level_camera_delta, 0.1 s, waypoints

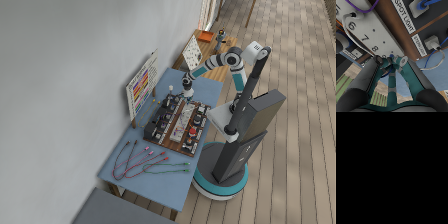R 223 1289 1250, 12 99 0, 37 -4 93, 0, tips 0 -8 146, 7 -2 146, 5 6 146, -5 7 146, -8 -2 146. Base. Camera 2196, 3 76 65, 100 -4 0

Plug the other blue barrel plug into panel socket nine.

R500512501500500500526t500522484i469510472m480474473r518474474l531510473 B499500500
